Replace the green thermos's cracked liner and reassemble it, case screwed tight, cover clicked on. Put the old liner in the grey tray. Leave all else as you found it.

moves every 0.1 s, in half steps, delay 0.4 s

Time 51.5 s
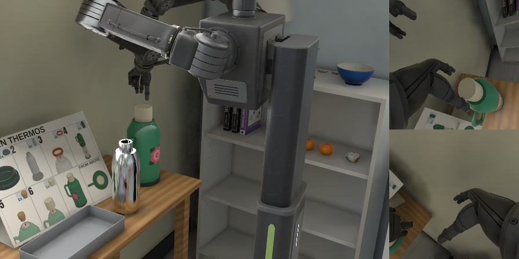C521 R451594698500600500408500539081t513489603i520589604m505590605r491533556l482533550e535543732 L462628671500600499537499407079t513506605i520415606m505415605r492466556l483467550e441550587

hold
hold
L501498496
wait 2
L501498496
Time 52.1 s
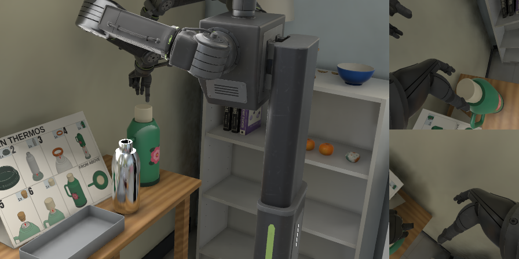C521 R451594698500600500408500539081t513489603i520589604m505590605r491533556l482533550e535543732 L462628671500600499537499407079t513506605i520415606m505415605r492466556l483467550e441551588

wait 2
L501516498
L501536498t500497500i500501500m500502500
L501548498t500495500i500504500m500504500
L501552498m500504500e490562502
L501552498t500496500i500503500m500505500e489566498
L501548498t500496500i500503500m500505500e491556498
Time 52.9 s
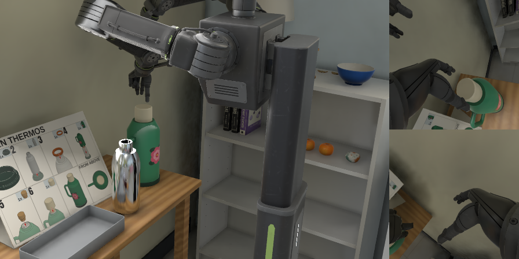C521 R451594698500600500408500539081t513489603i520589604m505590605r491533556l482533550e535543732 L462629671500600500537499407079t513506605i520415606m505415605r492466556l483467550e441552588

L501532498t500496500i500503500m500505500e496532501
Lt500496500i500503500m500505500e498514500
Lt500496500i500503500m500505500
Lt500496500i500503500m500505500
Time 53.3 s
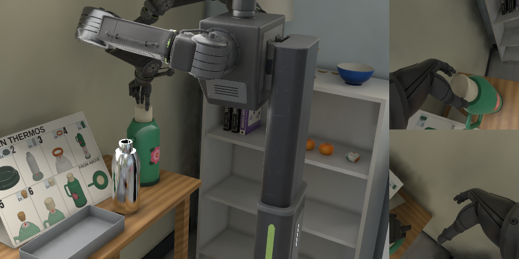C521 R451594698500600500408500539081t513489603i520589604m505590605r491533556l482533550e535543732 L462636671500600499537499407070t513501605i520419606m505419605r492466556l483467550e439561589

L501500496t500501500i500503500m500505500
Li500503500m500500499
Li500503500
Li500503500
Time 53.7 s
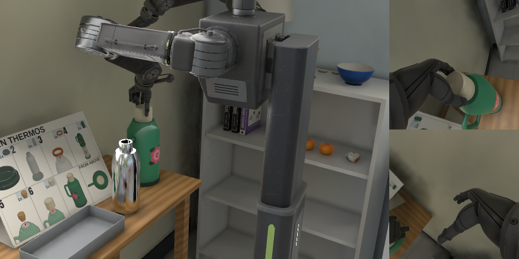C521 R451594698500600500408500539081t513489603i520589604m505590605r491533556l482533550e535543732 L462642671500600499537499407059t513496605i520423606m505426605r492466556l483467550e439565589

Lt500493500i500502500m500503500r500500499
Lt501477498i499509499m500511499r500500498l500500498
Lt502463493i499517498m500518497r500500497
L501498498t503460490i499520497m500520495l500500498
L501488498t503459489i498522497m500523495r500500498l500500498
L501478498r500500498
L501468498m499523494r500500498l501500498
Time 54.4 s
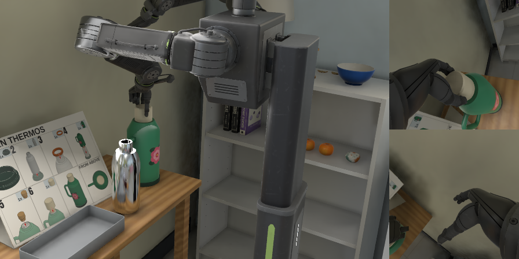C521 R451594698500600500408500539081t513489603i520589604m505590605r491533556l482533550e535543732 L462642671500600499537499407054t513494605i520428605m505428605r492466554l482467549e439565589

L501468498t503459488m499522494r500500498
L501476498
Lr500500498l500500498
hold
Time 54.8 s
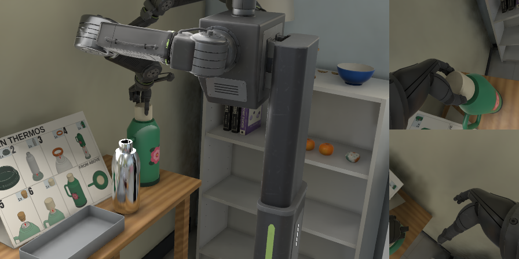C521 R451594698500600500408500539081t513489603i520589604m505590605r491533556l482533550e535543732 L462640671500600499537499407053t513493605i520428605m506428605r492466552l482467547e439564589

hold
hold
L501474498r500499499l500499499
L503450495e504460493
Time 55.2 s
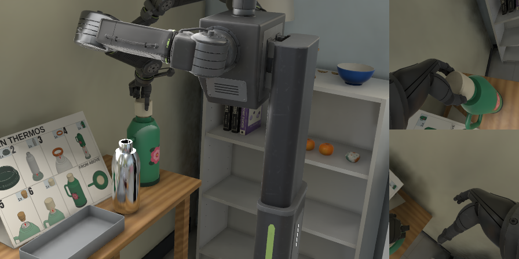C521 R451594698500600500408500539081t513489603i520589604m505590605r491533556l482533550e535543732 L462637671500600500537499407052t513493605i520428605m505428605r492467549l482467545e439561588

L508432490500498500500e508446490
L518432481500492500500
L541462464500480500500t502459489r499499499l500499500
L561498443500468500500
L578528428500460500500
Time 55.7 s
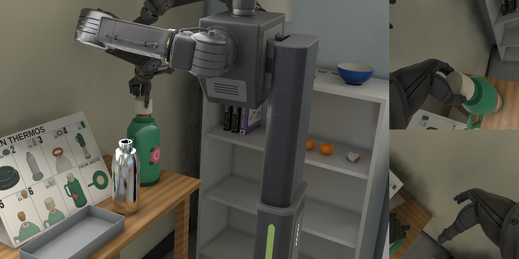C521 R451594698500600500408500539081t513489603i520589604m505590605r491533556l482533550e535543732 L462633671500600500537500407052t513493605i520428605m505428605r492466548l482466543e439559588

L584540421500456500500e510520545
L584546421500454502500e527498572
L577548425500452502500e541480589
L554548434500452502500e547480588
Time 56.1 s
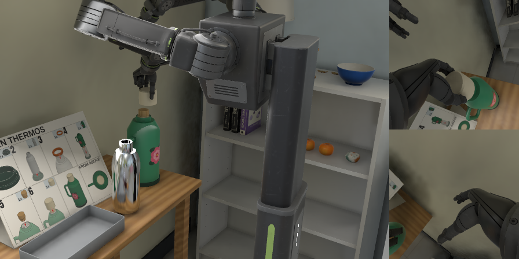C521 R451594698500600500408500539081t513489603i520589604m505590605r491533556l482533550e535543732 L468626666500600500546500411052t513493605i520428605m505428605r491465547l482465543e440553586

R503500497500502500500t500503501i500495501m500497500 L530548444500452500500e549476579
R505512486500516500500t500505501i500492501m500495500 L503548452498452500500e546480565
R509526475500534500500m500495500e465480483 L486548458498452500500e539488553
R514542462500550500500t500505500i500496500m500495500e446456463 L473552465498452500500e528504541
